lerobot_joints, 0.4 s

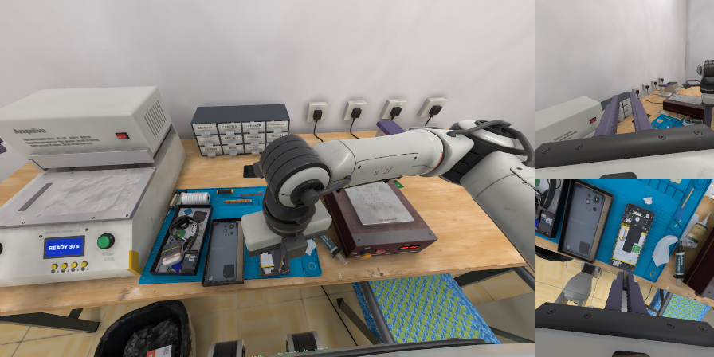R joints 85 22 -83 127 -91 97 93, 289 -47 95, 0 0 -100, 20 -98 0, 9. L joints 57 129 -72 126 30 47 -115, 377 344 355, 73 -68 1, -68 -73 0, 24. Torso joints 267. Base. Head -5 46. Camera 150 -7 487, 69 -6 -72, -9 -100 0
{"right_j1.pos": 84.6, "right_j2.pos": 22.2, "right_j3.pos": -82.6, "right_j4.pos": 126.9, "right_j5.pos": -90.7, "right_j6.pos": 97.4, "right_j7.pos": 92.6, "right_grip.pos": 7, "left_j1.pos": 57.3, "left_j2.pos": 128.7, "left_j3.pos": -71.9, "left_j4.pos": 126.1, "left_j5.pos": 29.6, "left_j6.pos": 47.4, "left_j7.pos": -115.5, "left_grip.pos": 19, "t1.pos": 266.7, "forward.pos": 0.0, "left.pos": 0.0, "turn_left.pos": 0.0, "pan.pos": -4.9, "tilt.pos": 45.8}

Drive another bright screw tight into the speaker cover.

{"right_j1.pos": 84.6, "right_j2.pos": 22.2, "right_j3.pos": -82.7, "right_j4.pos": 126.8, "right_j5.pos": -90.8, "right_j6.pos": 97.4, "right_j7.pos": 38.1, "right_grip.pos": 0, "left_j1.pos": 57.3, "left_j2.pos": 128.7, "left_j3.pos": -71.8, "left_j4.pos": 126.1, "left_j5.pos": 29.6, "left_j6.pos": 47.4, "left_j7.pos": -115.5, "left_grip.pos": 19, "t1.pos": 266.7, "forward.pos": 0.0, "left.pos": 0.0, "turn_left.pos": 0.0, "pan.pos": -4.9, "tilt.pos": 45.7}
